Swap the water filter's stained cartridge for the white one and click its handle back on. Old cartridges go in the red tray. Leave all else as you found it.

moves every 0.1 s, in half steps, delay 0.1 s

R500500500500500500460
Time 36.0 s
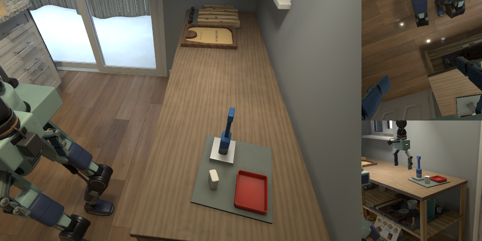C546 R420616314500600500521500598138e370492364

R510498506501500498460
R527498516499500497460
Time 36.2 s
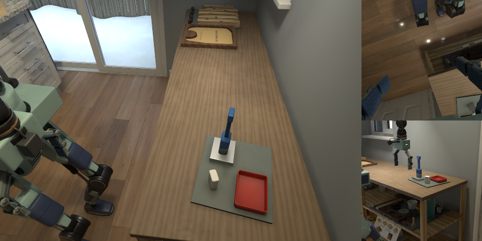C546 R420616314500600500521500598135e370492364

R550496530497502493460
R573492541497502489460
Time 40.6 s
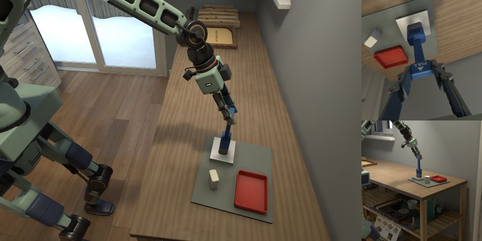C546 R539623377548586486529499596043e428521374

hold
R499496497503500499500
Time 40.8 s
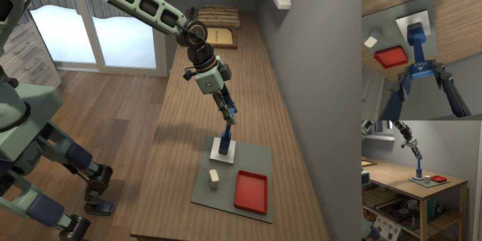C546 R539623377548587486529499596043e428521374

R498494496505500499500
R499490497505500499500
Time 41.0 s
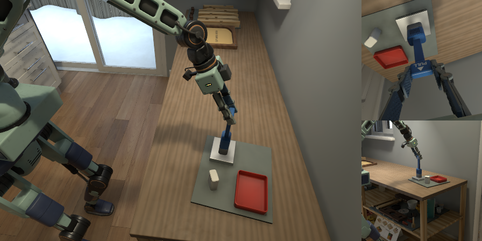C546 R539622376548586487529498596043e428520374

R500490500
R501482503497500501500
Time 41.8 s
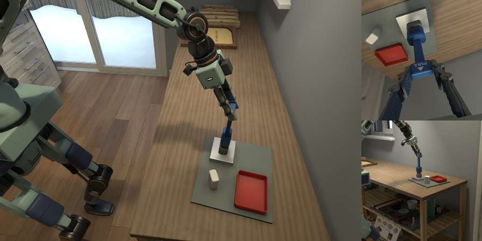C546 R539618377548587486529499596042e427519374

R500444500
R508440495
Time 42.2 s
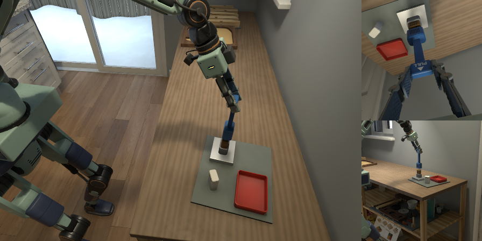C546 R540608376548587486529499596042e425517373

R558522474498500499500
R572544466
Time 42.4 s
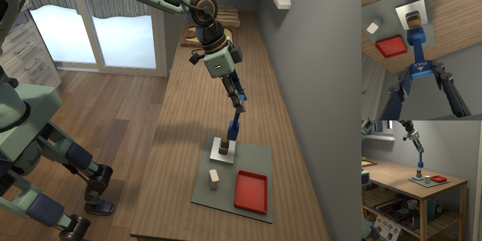C546 R545609374548587486529499596042e427519372

R575556464
R564572471e556584484
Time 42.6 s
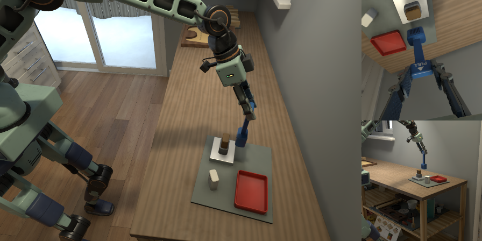C546 R553614370547587486529500596042e434527370

R544584482e542574488
R522582490
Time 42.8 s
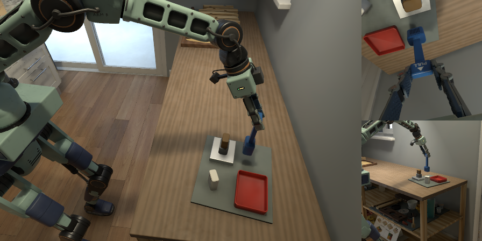C546 R558620368547587486529500596042e440536369

R508568498
R500546500
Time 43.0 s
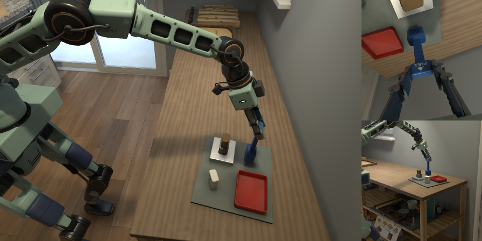C546 R561631366548587486529500596042e443543368

R499530502
R500516500
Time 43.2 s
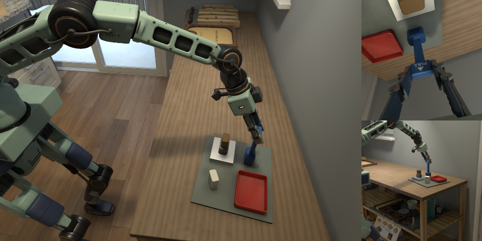C546 R561635366548586485529500596042e444545368

hold
hold
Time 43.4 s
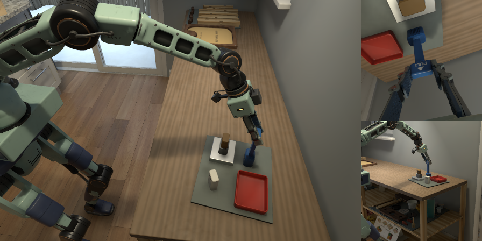C546 R561637366548586486529500596042e445546369

R498500499500500500517
hold
hold
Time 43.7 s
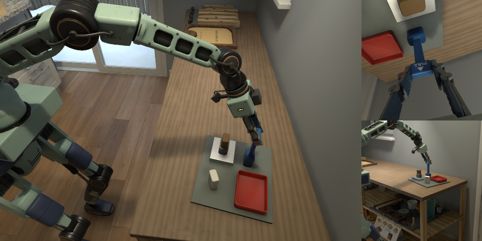C546 R561637366548586486529500596042e445546368

hold
hold
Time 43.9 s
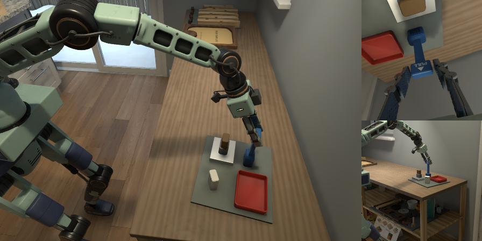C546 R561637366548586486529500596060e445546368

hold
R499498502
R485486505
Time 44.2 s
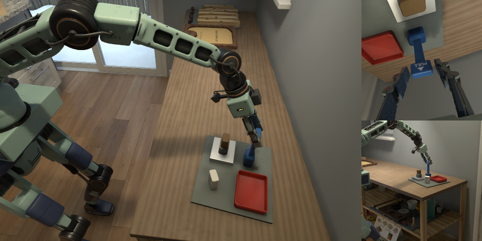C546 R561637366548586486529500596060e445546368

R467478513500500500508
R443492524
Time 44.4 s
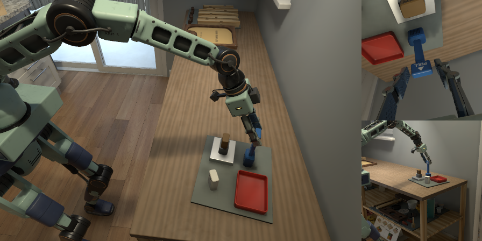C546 R559635367548586486529500596060e444544369

R424518534
R413538541
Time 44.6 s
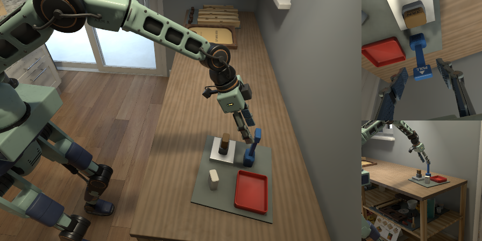C546 R552635370549586486529500596068e440537370

R411542540
R424538534501502503500
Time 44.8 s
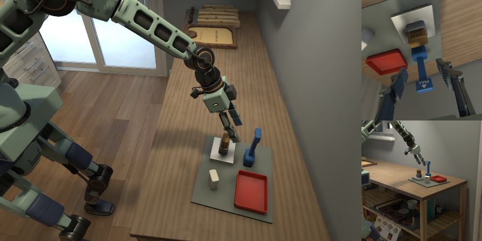C546 R545638373549586486529500596068e436531374

R446526524
R472516511
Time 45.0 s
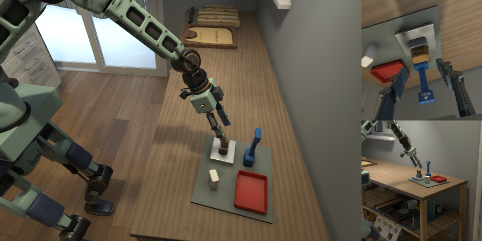C546 R535643378549586485530499596068e433527380

hold
hold
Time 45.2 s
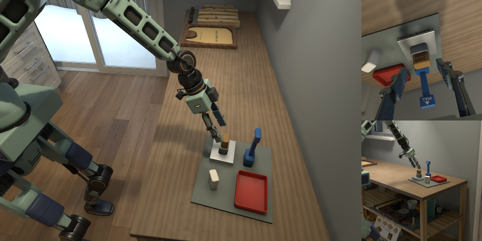C546 R533644379548586485530500595068e432526382

hold
R507512500500500500496
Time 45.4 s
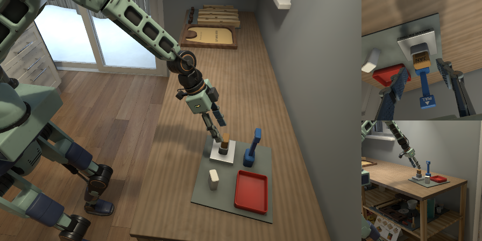C546 R533644379548586485530500595068e432526382

R514524497500500500488
R519536492
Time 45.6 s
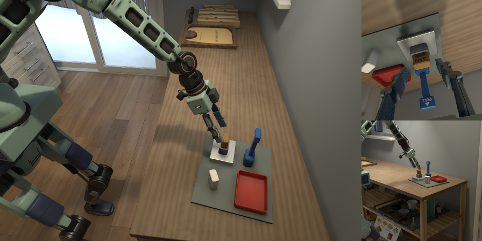C546 R534646379548586485530500595061e433527382

R521538492500498500500
R520534493
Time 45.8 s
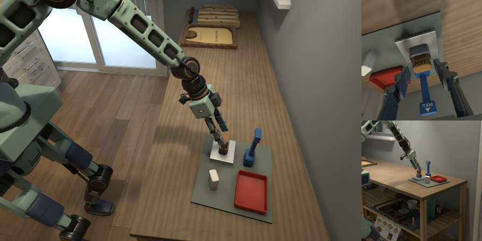C546 R536649378548587485530500595056e435530382

R515526495
R507516500
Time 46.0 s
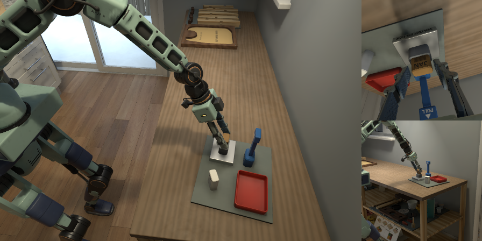C546 R538654377548587486529500596056e438534381

hold
R500500500
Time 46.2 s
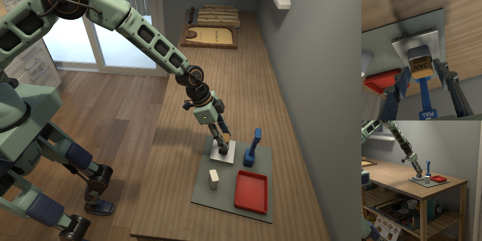C546 R539655377548587486529500596056e439536381

hold
hold
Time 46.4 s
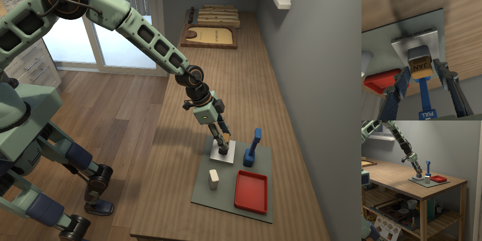C546 R539655377548587486529500596056e439536381

hold
R500498500500500500482
hold
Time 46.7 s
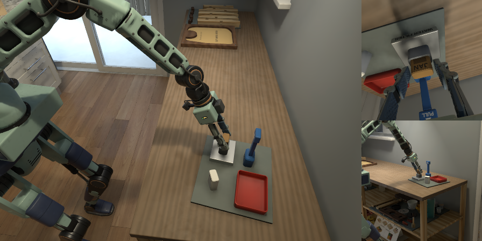C546 R539655377548586486529500596056e439536381

R500500500
hold
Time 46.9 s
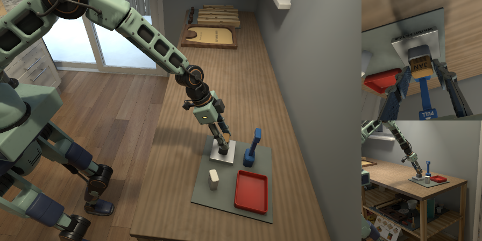C546 R539655377548586486529500596047e439536381

hold
hold
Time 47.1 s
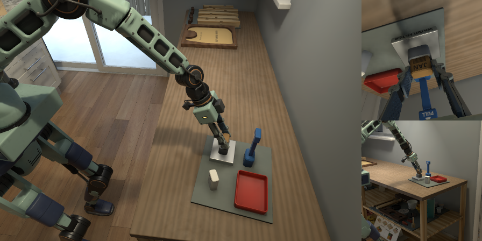C546 R539655377548586486529500596043e439536381

R500494500
R500480500
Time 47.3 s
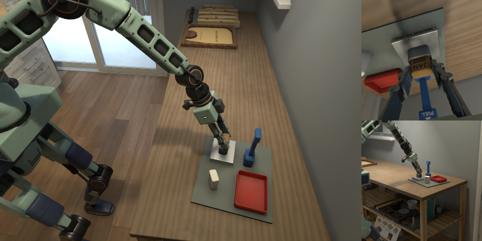C546 R539655377548586486529500596043e439536381

R500460500
R500440500
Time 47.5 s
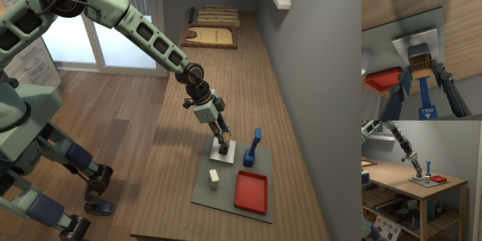C546 R539652377548586486529500596043e438534381

R502432492500498500500
R508434479500492500500
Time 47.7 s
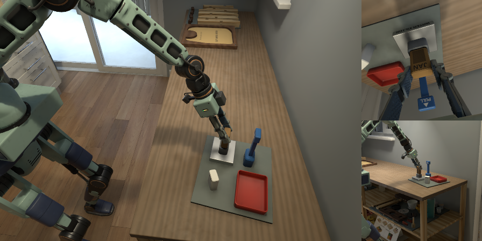C546 R539645377548586486529500596043e436531379

R518450455500484500500
R527476428500474500500
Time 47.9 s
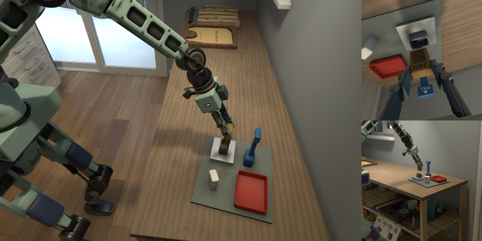C546 R540638374549586487525500597043e434528376

R535494407500468500500
R541498396500464500500
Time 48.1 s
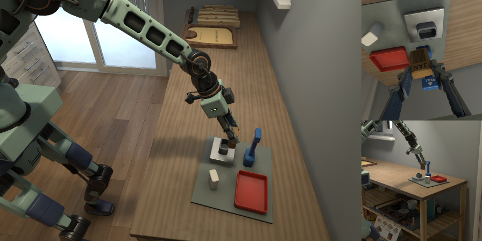C546 R543636365549587492515501599043e434528366

R541498396501462498500e503562359
R540502398501462498500
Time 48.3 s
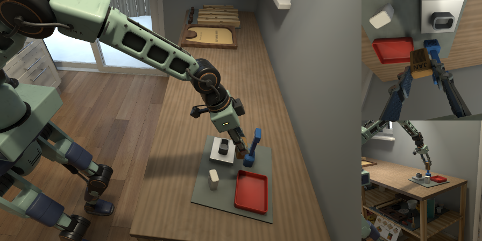C546 R547636354550587499501500600043e435532353

R535520407501468498500
R528548426501474498500
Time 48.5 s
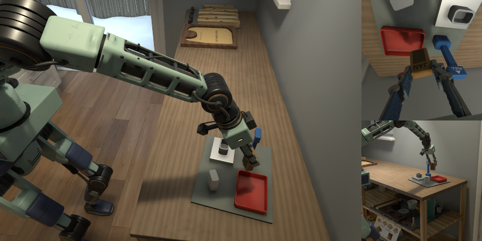C546 R551636346549587504491500600043e435540338

R519562453499482497500
R509558477
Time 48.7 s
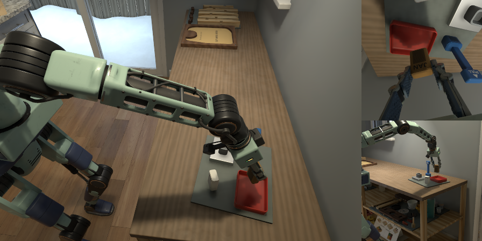C546 R554643335549587511480499598043e436551331

R503538495498498499500
hold
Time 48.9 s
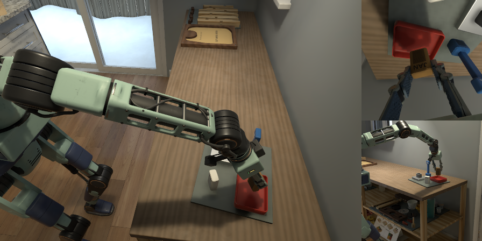C546 R555647334549586512478499597043e437557329

R500502500
hold
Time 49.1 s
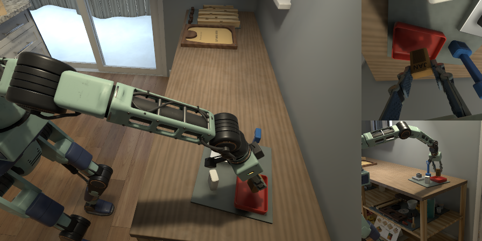C546 R555650334549586512477500597043e438558329

hold
R503514499
